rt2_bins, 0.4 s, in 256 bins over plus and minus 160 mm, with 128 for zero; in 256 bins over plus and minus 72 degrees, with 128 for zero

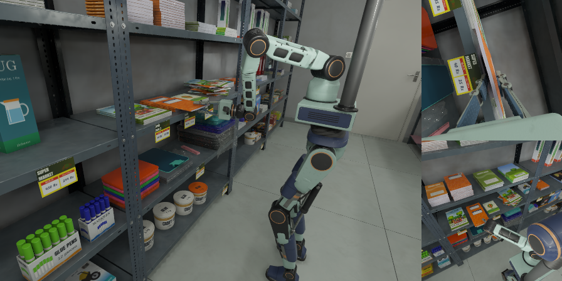R 595 185 964, 95 30 1, -1 -2 100, 24. Base. Camera -66 1200 1263, 45 -81 -38, -86 -51 5

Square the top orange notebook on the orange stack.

0 86 115 128 128 129 128 211 128 128 128
